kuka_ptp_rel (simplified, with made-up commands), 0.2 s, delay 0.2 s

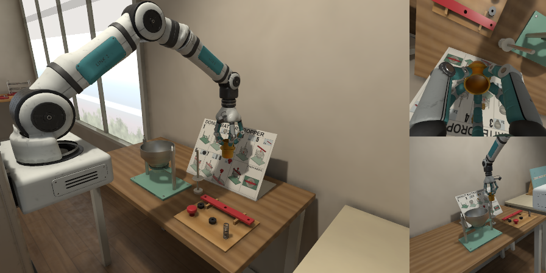R joints 4 47 76 0 57 -62, 706 -43 245, 0 0 -100, 52 85 0, 44, tips 0 -31 146, 28 -9 146, 17 24 146, -17 25 146, -30 -10 146. Torso joints 786. Base. Camera -89 -682 609, 68 66 -32, 70 -72 -1

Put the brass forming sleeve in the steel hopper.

PTP_REL {A1 -4.63, A2 -3.99, A3 5.01, A4 0.11, A5 -0.74, A6 8.77}
GRIP(29.3)
SET_little({little_x -0.1, little_y 1.2, little_z 0.0})
